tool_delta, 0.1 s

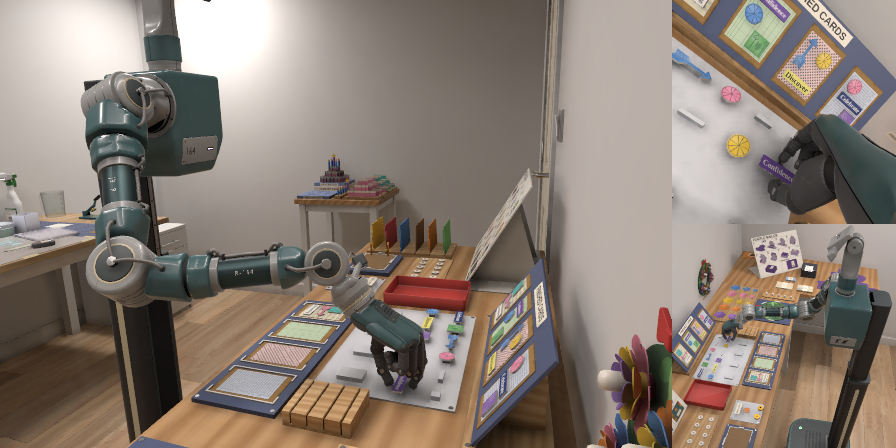R 88 408 692, 4 100 -2, 93 -4 -36, 12, tips 15 27 124, 15 66 125, 6 43 74, -10 40 66, -21 39 60. Base. Camera 420, -1 21 98, 100 4 0

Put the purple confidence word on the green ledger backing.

R501499501500500500488t500510500i500495500m500500499r500500500l500500500
